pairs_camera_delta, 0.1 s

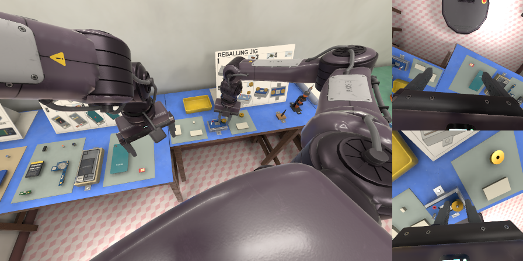R 141 -53 781, 1 57 82, 97 19 -14, 33. L -122 33 446, 0 57 82, -85 43 -30, 110. Camera 664, 0 -57 -82

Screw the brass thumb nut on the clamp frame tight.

R: position x=+0 y=+1 z=+0 rotation rx=-0.1 ry=-15.3 rz=-22.2 | L: position x=+0 y=+0 z=+0 rotation rx=+0.1 ry=+0.0 rz=+0.0
